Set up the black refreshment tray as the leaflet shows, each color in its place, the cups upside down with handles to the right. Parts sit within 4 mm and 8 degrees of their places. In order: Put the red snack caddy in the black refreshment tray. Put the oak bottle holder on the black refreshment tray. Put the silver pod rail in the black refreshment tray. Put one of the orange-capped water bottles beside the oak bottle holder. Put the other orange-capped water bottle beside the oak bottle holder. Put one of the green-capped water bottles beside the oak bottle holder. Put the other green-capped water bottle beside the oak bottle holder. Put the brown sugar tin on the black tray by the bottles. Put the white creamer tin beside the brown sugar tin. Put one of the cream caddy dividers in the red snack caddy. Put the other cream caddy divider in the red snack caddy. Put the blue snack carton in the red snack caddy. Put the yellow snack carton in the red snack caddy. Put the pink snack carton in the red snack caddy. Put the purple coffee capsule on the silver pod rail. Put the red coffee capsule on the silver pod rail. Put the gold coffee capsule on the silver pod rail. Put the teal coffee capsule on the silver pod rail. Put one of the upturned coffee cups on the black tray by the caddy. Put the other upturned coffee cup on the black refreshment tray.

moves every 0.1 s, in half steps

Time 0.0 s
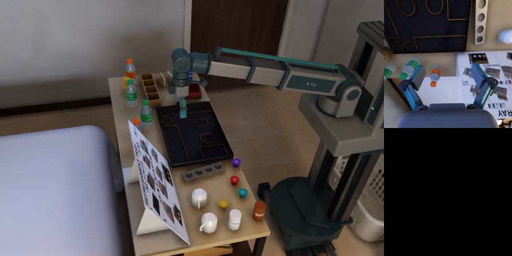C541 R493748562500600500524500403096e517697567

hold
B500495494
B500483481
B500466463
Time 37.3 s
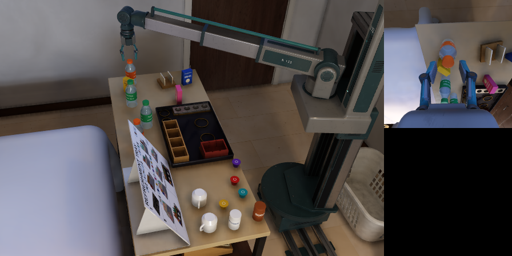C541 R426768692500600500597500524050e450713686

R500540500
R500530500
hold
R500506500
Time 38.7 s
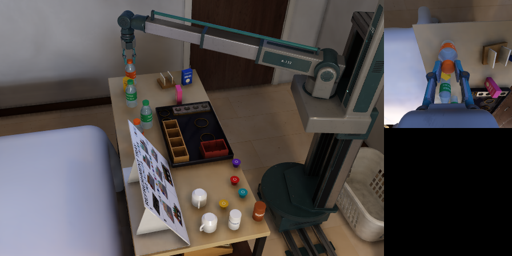C541 R426772692500600499597500524028e450718686

R501462496
R505424491
R511396481
R517376464
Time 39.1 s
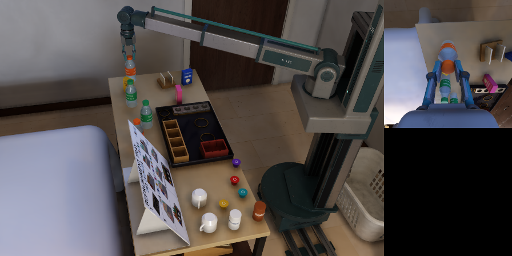C541 R426764691500600500597500524028e450710684

R526372445
R535380424
R543394409
R549410396
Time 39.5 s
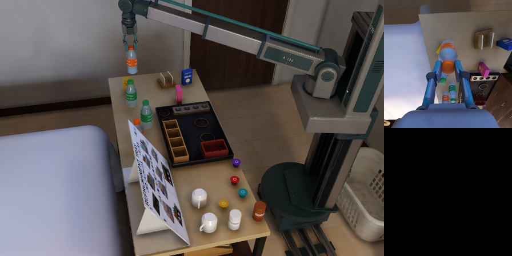C541 R431745681500600500597500524028e455694675

R555424387
R558438379
R560450375
R561460371
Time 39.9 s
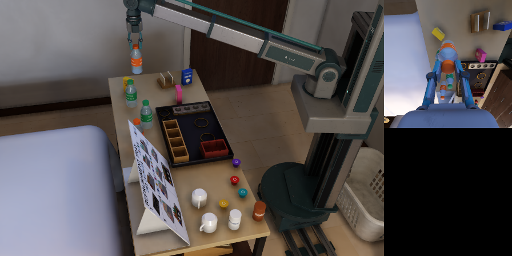C541 R439735663500600500597500524028e464684659

R561468369
R561474367
R564480366
R564486366
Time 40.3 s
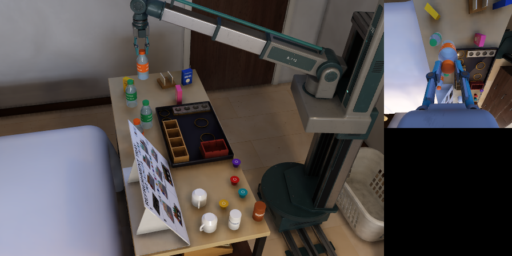C541 R449730642500600501597500524028e473681641

R564492366
R564494366
R564498366
R564500366
